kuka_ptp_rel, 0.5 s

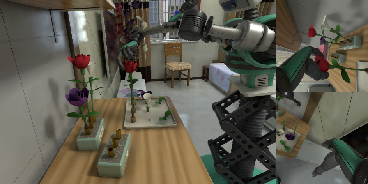R joints 82 73 -29 126 84 -105 44, 402 -280 415, 0 0 -100, 100 0 0, 96, tips 15 -12 123, 21 106 124, 4 106 125, -13 107 122, -28 104 102. L joints 114 5 -114 53 66 -114 78, 608 185 292, -30 49 -82, -61 -75 -23, 54, tips 14 -9 124, 23 -74 125, 6 -82 125, -10 -43 56, -22 -42 51. Torso joints 238. Base. Camera 403 986 472, 19 -92 -34, -98 -18 -4

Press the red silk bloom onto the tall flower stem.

R: PTP_REL {A1 0.15, A2 -0.49, A3 -0.30, A4 -0.31, A5 -0.38, A6 -0.19, A7 -0.05}
L: PTP_REL {A1 -1.58, A2 -0.24, A3 -0.12, A4 -0.71, A5 -0.60, A6 0.83, A7 0.56}
L: GRIP(29.6)
L: SET_thumb({thumb_x 1.7, thumb_y -3.8, thumb_z -1.3})
L: SET_index({index_x 0.6, index_y 4.4, index_z -0.6})
L: SET_middle({middle_x 0.2, middle_y 3.5, middle_z -1.2})
